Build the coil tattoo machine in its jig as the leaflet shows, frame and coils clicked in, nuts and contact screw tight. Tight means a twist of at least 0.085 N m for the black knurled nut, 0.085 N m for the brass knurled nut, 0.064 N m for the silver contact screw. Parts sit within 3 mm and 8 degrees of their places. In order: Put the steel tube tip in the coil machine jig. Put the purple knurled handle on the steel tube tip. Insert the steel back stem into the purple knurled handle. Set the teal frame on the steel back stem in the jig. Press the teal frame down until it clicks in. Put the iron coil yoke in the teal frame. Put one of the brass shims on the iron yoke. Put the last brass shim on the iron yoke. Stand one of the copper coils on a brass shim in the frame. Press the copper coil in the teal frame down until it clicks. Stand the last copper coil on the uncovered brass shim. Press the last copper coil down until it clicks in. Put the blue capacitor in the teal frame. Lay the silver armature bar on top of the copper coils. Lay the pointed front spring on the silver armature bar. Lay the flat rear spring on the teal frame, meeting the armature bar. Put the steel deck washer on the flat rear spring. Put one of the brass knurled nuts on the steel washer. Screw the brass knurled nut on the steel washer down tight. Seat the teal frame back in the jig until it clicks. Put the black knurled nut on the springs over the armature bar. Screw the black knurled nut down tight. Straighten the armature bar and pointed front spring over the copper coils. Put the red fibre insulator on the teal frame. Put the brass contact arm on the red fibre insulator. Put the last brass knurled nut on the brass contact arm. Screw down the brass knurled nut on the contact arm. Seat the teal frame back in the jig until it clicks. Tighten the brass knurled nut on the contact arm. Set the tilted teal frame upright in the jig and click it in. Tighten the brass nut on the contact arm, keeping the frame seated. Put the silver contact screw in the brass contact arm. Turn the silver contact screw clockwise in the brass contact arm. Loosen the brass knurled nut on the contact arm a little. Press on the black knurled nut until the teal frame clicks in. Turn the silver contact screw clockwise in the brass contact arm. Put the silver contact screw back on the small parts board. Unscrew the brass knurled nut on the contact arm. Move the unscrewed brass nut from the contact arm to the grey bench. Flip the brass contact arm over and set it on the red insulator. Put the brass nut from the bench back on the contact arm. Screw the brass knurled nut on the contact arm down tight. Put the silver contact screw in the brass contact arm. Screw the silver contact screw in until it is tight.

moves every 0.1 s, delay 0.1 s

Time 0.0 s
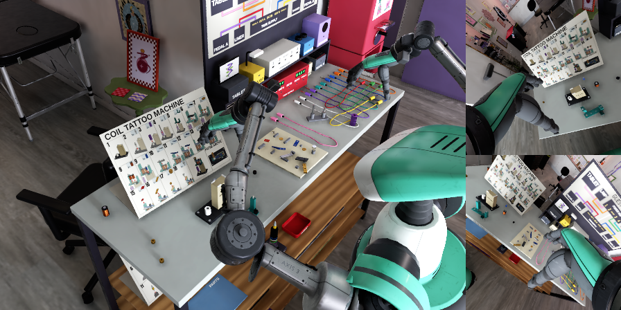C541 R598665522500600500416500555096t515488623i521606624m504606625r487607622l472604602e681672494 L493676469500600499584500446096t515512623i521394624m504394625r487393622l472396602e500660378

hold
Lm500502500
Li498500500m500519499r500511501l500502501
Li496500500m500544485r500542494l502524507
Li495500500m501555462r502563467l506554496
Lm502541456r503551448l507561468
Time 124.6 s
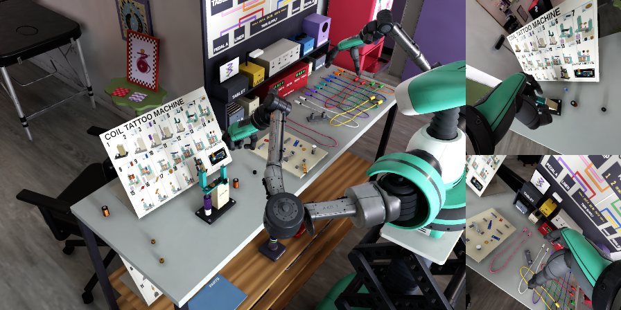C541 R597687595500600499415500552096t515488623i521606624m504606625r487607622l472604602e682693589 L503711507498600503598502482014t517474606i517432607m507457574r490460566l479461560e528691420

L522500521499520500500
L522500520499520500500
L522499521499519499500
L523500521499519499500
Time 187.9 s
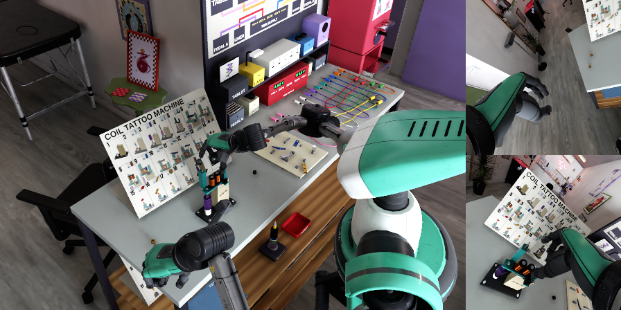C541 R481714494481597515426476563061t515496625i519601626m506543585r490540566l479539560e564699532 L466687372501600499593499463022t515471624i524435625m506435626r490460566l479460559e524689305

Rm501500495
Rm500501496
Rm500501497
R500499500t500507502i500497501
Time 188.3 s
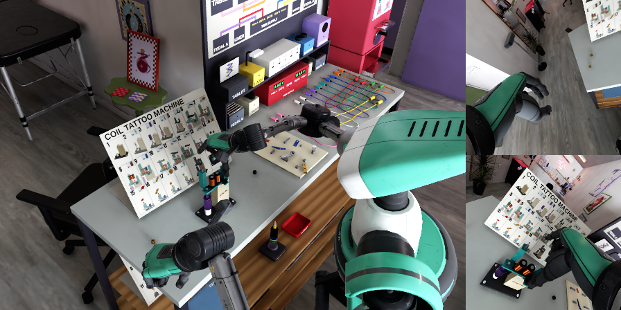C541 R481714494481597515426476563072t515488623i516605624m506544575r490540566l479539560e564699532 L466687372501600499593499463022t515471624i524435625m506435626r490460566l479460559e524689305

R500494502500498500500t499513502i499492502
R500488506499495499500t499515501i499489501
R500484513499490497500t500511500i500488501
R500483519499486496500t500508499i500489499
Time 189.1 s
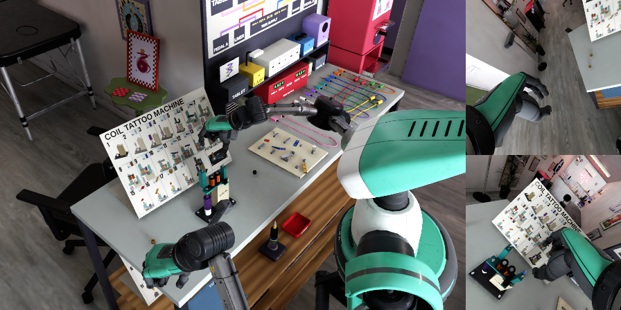C541 R481706504485599508410483541033t515514625i515581626m506544575r490540566l479539560e573695536 L466687372501600499593499463022t515471624i524435625m506435626r490460566l479460559e524689305

R499512522498483497500t500508500i500488500
R499524519498484497500t500509500i500489500e526496506
R499538515499487497500t500508500i500494500
R499546513499490498500t500504500i500496500
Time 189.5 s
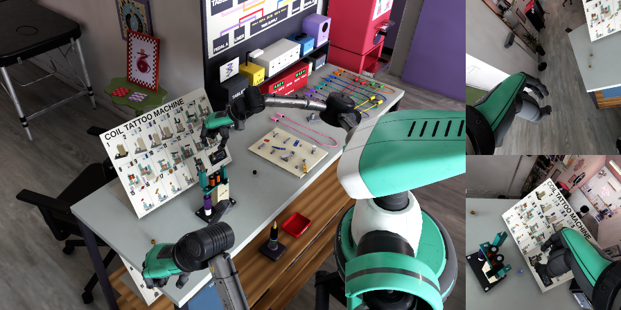C541 R481712512489599503402489519015t515525625i515567626m506544575r490540566l479539560e583694539 L466687372501600499593499463022t515471624i524435625m506435626r490460566l479460559e524689305

R500553511499492498500t500501499i500497499
R500553511500493498500t501506498i501491498m500500498r500500499l500500499
R499551510500493498500t500501500i499500500m500500499r500501500l499500500
R499548509500493499500i500502501m500500501r500500501l500500501
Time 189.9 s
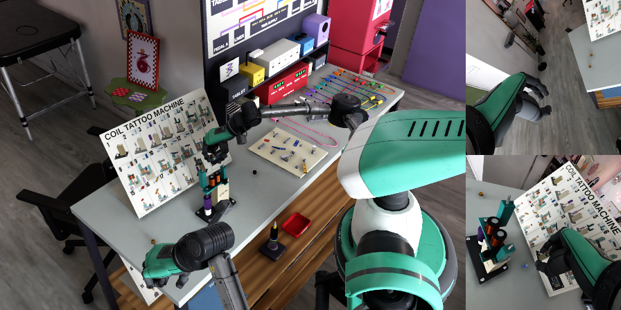C541 R481733516492600501401492508006t516530623i516560624m506544573r490540566l479539559e589695540 L466687372501600499593499463022t515471624i524435625m506435626r490460566l479460559e524689305

R500540506499495499500m500500501r500500501l500500501
R500530504500497500500
R500516502500499500500
hold
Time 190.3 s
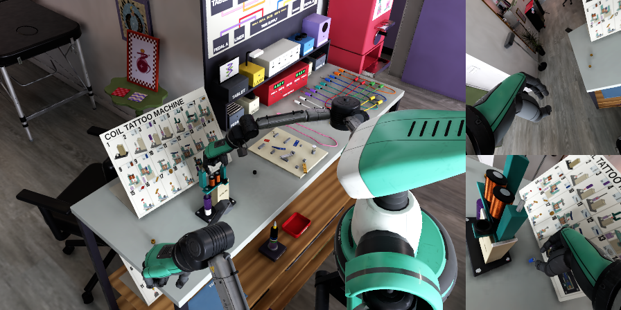C541 R481748519493600500400493501010t515529625i516564626m506544574r490540566l478539560e591698540 L466687372501600499593499463022t515471624i524435625m506435626r490460566l479460559e524689305

R500500499
hold
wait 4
R500499500
hold
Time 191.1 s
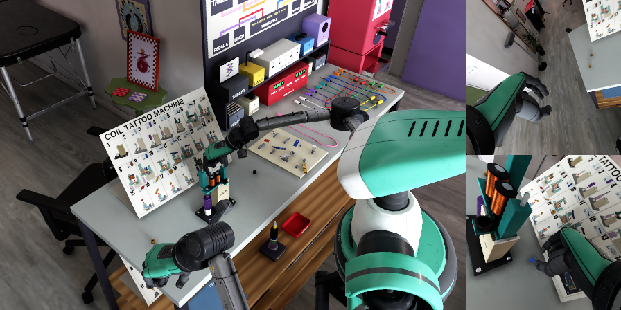C541 R481749519494600500400494501010t515529625i516564626m506544574r490540566l478539560e591698540 L466687372501600499593499463022t515471624i524435625m506435626r490460566l479460559e524689305

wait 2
R501508499
R502516499499500500500
R502519499
R501515500
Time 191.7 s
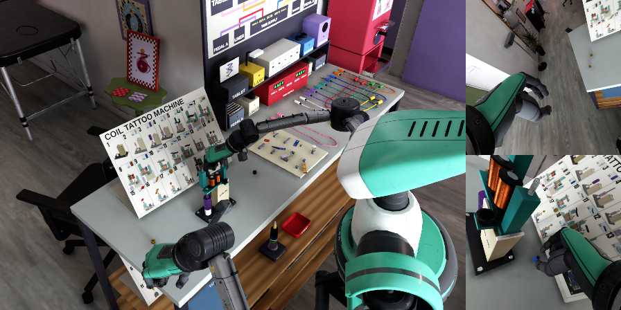C541 R481754518494600499400494501010t515529625i516564626m506544574r490540566l478539560e591699539 L466687372501600499593499463022t515471624i524435625m506435626r490460566l479460559e524689305

R500509500
hold
hold
Rt500504500i500496500
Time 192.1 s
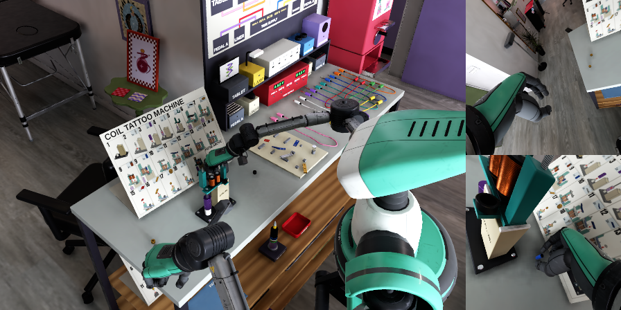C541 R481756518494600499400494501010t515529625i516564626m506544574r490540566l478539560e591700539 L466687372501600499593499463022t515471624i524435625m506435626r490460566l479460559e524689305

Rt500506500i500494500
Rt500506500i500494500
Rt500505500i501494500
Rt500505500i501494500
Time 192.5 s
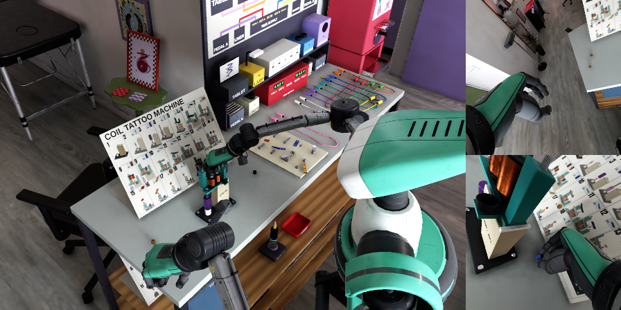C541 R481756518494600499400494501001t515534625i516558626m506544574r490540566l478539560e591700539 L466687372501600499593499463022t515471624i524435625m506435626r490460566l479460559e524689305

Rt500501499i501497499
Rt500506498i501493497m500500499r500500499l501500499
Rt501510496i502490495m500500497r500500497l501500497
Rt501513496i501489496
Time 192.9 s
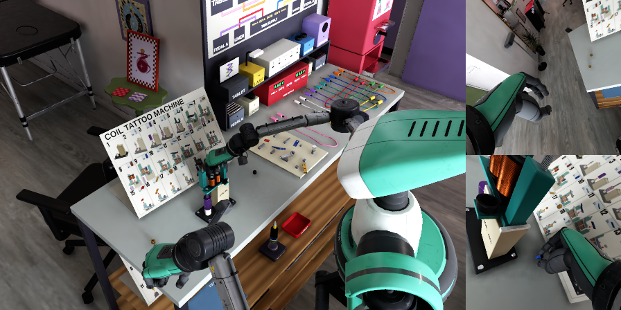C541 R481756518494600499400494501000t515535624i517556625m506544573r490540565l479539559e591700539 L466687372501600499593499463022t515471624i524435625m506435626r490460566l479460559e524689305

Rt501510497i501491497m500500497r500500497l501500497
Rt501506498i500495498m500500497r500500497l501500497
Rt502505499i501495499m500500497r500500497
Rm500500497r500500497l500501498
